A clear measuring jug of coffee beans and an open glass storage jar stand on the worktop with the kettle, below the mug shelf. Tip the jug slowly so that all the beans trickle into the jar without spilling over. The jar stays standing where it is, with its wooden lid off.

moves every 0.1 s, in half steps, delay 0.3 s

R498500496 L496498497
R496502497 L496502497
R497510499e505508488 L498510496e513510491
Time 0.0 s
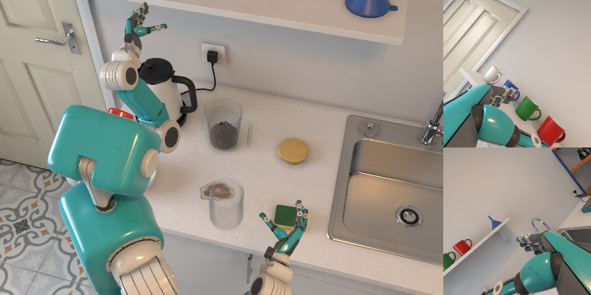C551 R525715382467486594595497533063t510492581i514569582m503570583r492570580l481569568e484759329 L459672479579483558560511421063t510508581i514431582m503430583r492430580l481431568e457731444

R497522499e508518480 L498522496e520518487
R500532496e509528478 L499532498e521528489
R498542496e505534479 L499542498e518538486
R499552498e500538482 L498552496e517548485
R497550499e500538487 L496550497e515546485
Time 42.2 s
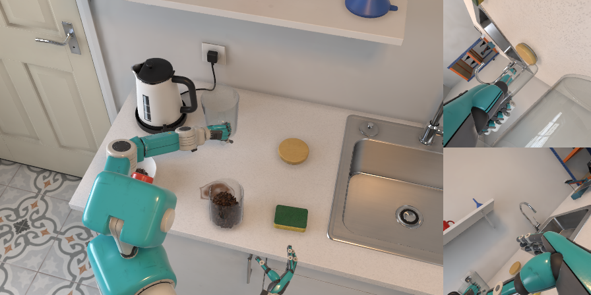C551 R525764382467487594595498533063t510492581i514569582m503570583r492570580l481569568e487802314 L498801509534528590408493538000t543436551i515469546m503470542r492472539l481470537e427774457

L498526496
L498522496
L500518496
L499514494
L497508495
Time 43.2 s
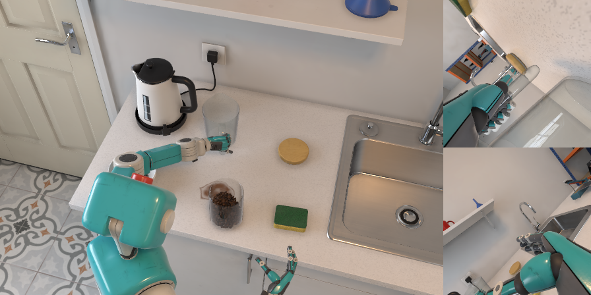C551 R525764381467486594595498533063t510492581i514569582m503570583r492570580l481569568e487802315 L498811509534527590408492538000t543437552i515470546m503471542r492472539l481470537e430781454

Li500484520m500484525r500486526l499491520
Li501480520m500475528r499477528l498484521
Ll498485513
Li500490505l499492504
Li500495502m500494501r500494501l500497501
Li500497501l500499500
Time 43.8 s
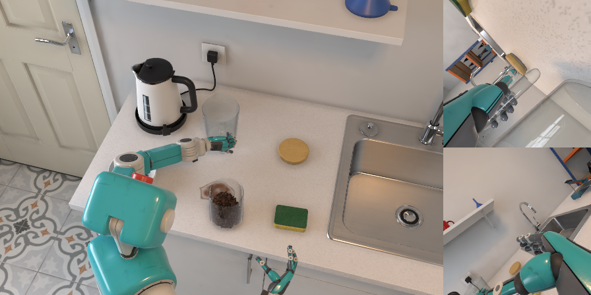C551 R525764382467487594595498533063t510492581i514569582m503570583r492570580l481569568e487802315 L498812509534528590408493538000t542437553i515452567m503450572r492454568l479458560e430781454

L501496488m500498500
L501492472
L498488454
L493480438
L495462433
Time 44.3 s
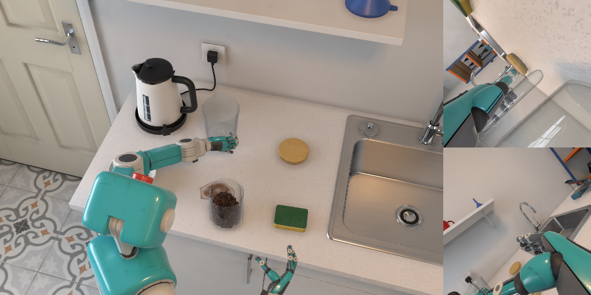C551 R525764382467487594595498533063t510492581i514569582m503570583r492570580l481569568e487802314 L498811507534528590408493538000t542437553i515447569m503444573r492448569l479455560e429782453

L503442436
L514430443
L520426451
L523430461
L519438468
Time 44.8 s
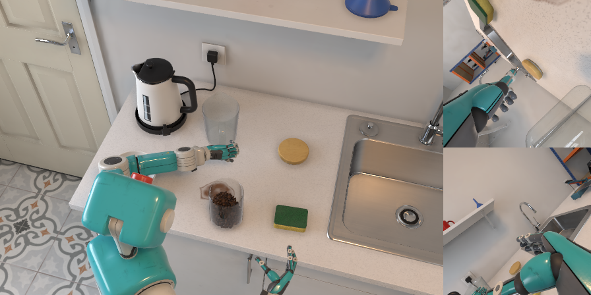C551 R525764382467487594595498533063t510492581i514569582m503570583r492570580l481569568e487802315 L499800491534528590408493537000t542437553i515447569m503444573r492448569l479455560e420781453

L518446473
L513456477
L510470484
L504486491
hold
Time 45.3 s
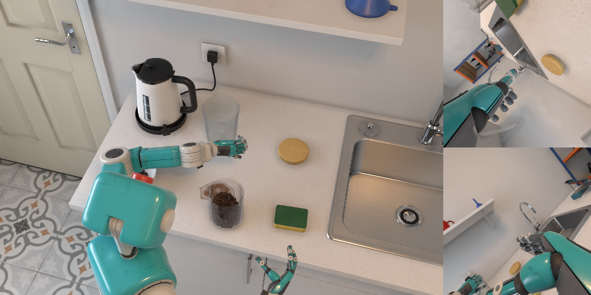C551 R525764382467486594595498533063t510492581i514569582m503570583r492570580l481569568e487802315 L505784483534528590408493537000t542437553i515447569m503444573r492448569l479455560e424777455

hold
hold
hold
hold
L497498499
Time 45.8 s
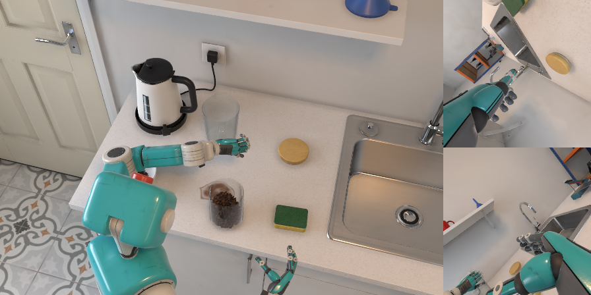C551 R525764382467487594595498533063t510492581i514569582m503570583r492570580l481569568e487802314 L505783483534528590408493538000t542437553i515447569m503444573r492448569l479455560e424777456

hold
hold
hold
hold
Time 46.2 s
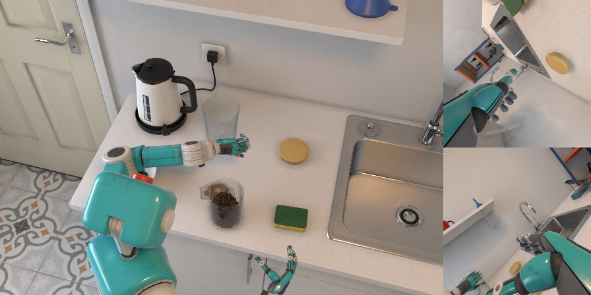C551 R525764382467486594595498533063t510492581i514569582m503570583r492570580l481569568e487802314 L505783483534528590408493537000t542437553i515447569m503444573r492448569l479455560e424777456

hold
hold
hold
hold
hold
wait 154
done
